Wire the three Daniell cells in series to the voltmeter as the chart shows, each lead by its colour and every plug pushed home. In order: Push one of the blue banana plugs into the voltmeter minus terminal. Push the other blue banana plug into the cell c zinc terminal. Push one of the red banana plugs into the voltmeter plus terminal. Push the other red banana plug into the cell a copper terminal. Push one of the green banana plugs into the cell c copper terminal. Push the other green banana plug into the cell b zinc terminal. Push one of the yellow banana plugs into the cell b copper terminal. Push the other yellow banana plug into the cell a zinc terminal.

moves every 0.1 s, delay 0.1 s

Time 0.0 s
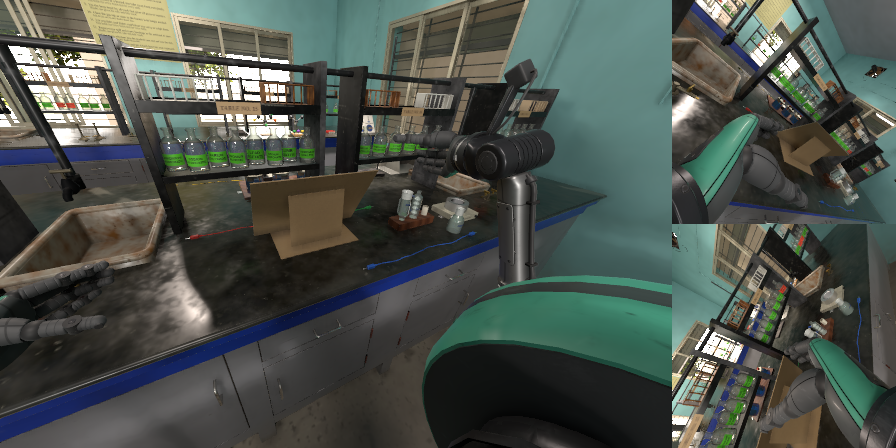C530 R540522375431509572571526565096t515488623i521606624m504606625r487607622l472604602e576590300 L413567308579506561561504421096t515512623i521394624m504394625r487393622l472396602e428608196 E461527

hold
E507500
E527499
E556497
E588495
E618493
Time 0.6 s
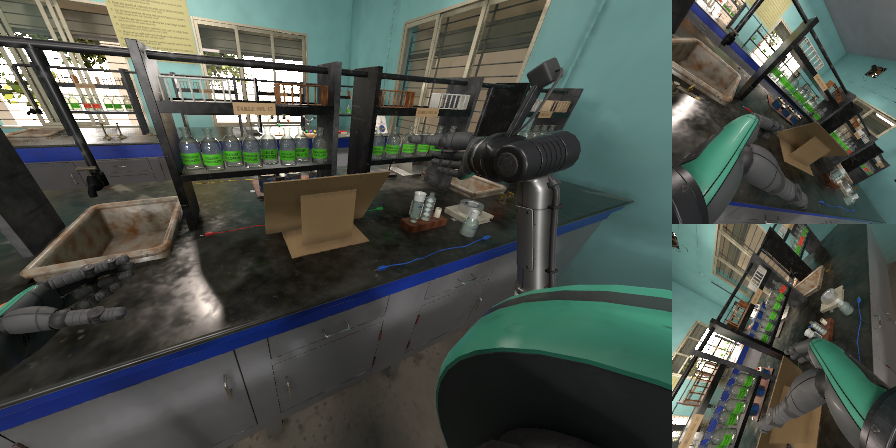C530 R552522371437509577576526559096t515488623i521606624m504606625r487607622l472604602e582590293 L420567315584506555554504416096t515512623i521394624m504394625r487393622l472396602e425608202 E465527

E643492
E660491
E669490
E668490
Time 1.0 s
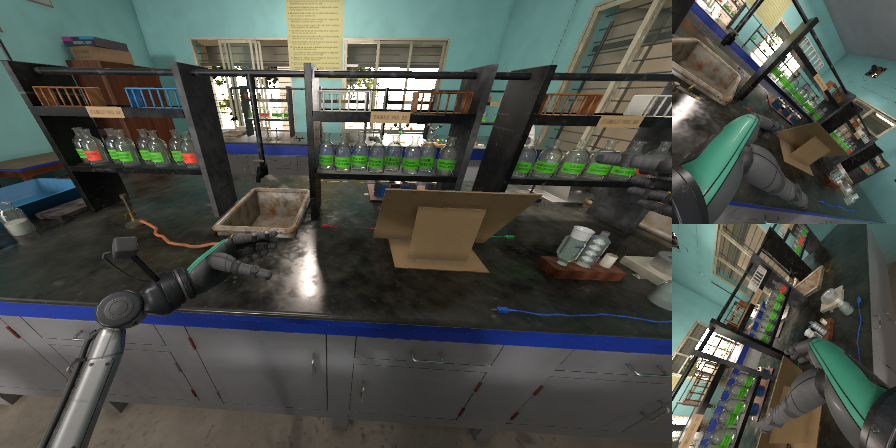C529 R617523323485509598596526513096t515488623i521606624m504606625r487607622l472604602e603590240 L474567341600506505505504400096t515512623i521394624m504394625r487393622l472396602e422608241 E496525

E658491
E639492
E613494
E580496
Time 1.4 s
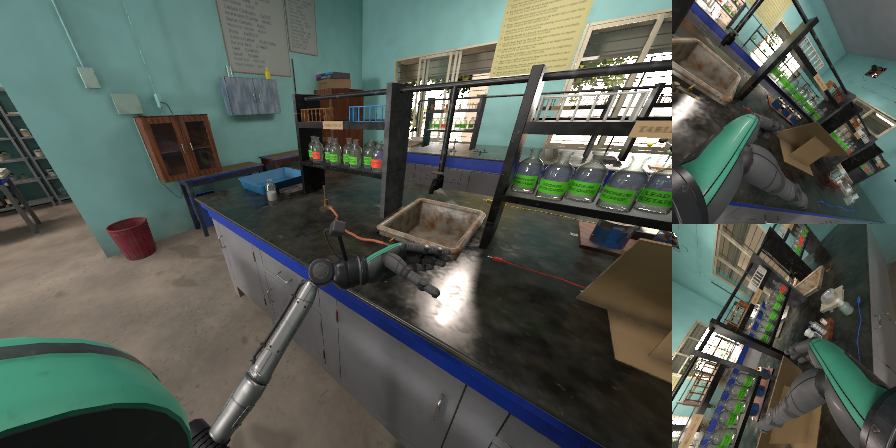C526 R650524228549509587583526451096t515488623i521606624m504606625r487607622l472604602e588591171 L550568330581506442442504419096t515512623i521394624m504394625r487393622l472396602e446609284 E534523

hold
hold
hold
hold
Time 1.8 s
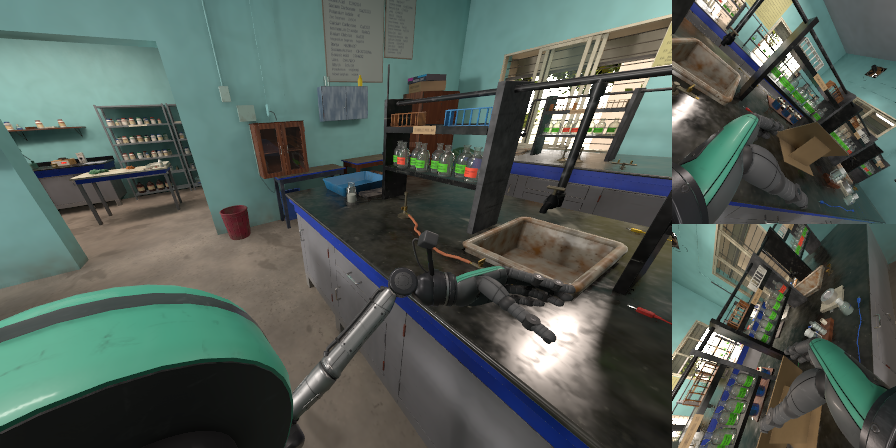C525 R645524187570509570567526430096t515488623i521606624m504606625r487607622l472604602e570592148 L575568312563506422422504437096t515512623i521394624m504394625r487393622l472396602e463610295 E549522

hold
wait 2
E497501
E479506
E449514
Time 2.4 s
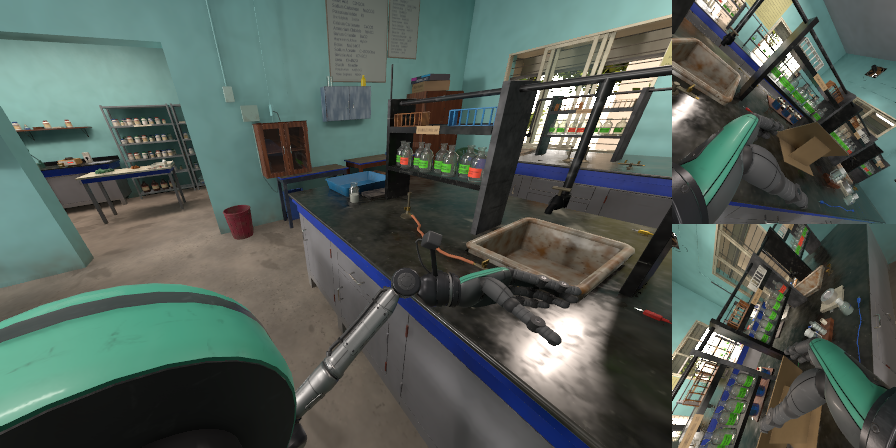C525 R645524186571509570566526430096t515488623i521606624m504606625r487607622l472604602e570592148 L575568312563506422422504438096t515512623i521394624m504394625r487393622l472396602e463610295 E550522

E413524
E381533
E360538
E354540
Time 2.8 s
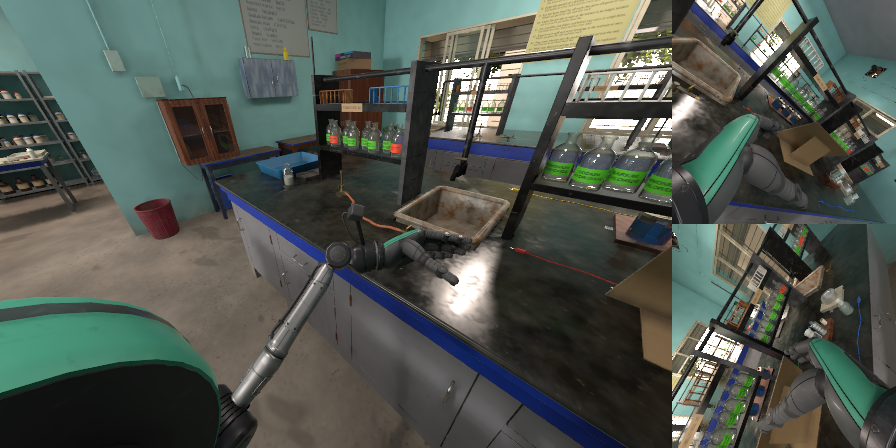C531 R650522240542509590586526457096t515488623i521606624m504606625r487607622l472604602e592590178 L542566334585506448448504415096t515512623i521394624m504394625r487393622l472396602e442607280 E530528

E362538
E385532
E420522
hold
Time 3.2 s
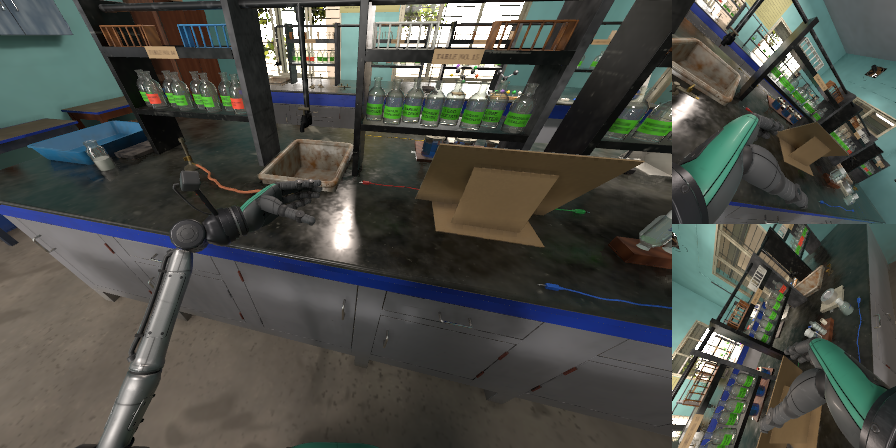C541 R621518320489509599596526508096t515488623i521606624m504606625r487607622l472604602e604586237 L479563344600506501500504400096t515512623i521394624m504394625r487393622l472396602e423604246 E498536

hold
hold
hold
hold
hold
